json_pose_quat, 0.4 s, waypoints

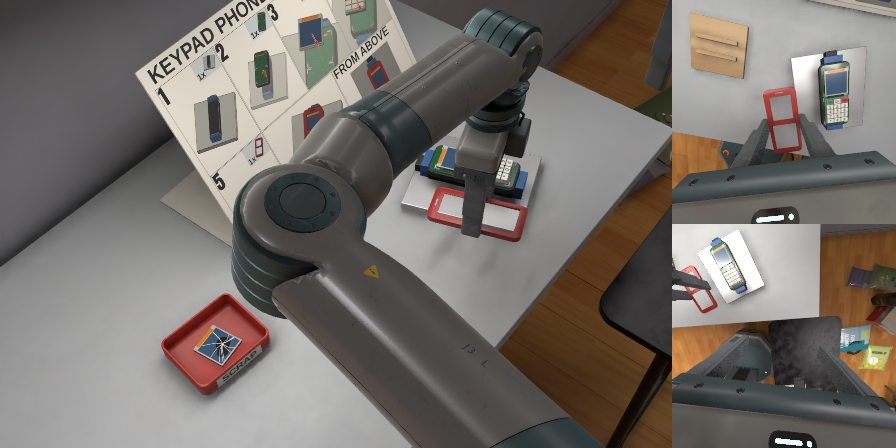R 521 -294 1041, 0 0 -100, 0 -100 0, 128. L 593 -28 880, -1 0 -100, 54 -84 0, 55. Camera 155 477 1673, 52 -34 -78, -59 -80 -5
{"right": {"position": [0.521, -0.294, 1.041], "rotation": [0.000, -1.000, 0.000, 0.001], "gripper": 0.128}, "left": {"position": [0.593, -0.028, 0.880], "rotation": [0.001, -0.959, -0.283, 0.004], "gripper": 0.055}}

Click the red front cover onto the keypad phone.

{"right": {"position": [0.521, -0.294, 1.040]}, "left": {"position": [0.665, -0.093, 0.887], "rotation": [0.003, -0.959, -0.283, -0.001], "gripper": 0.045}}
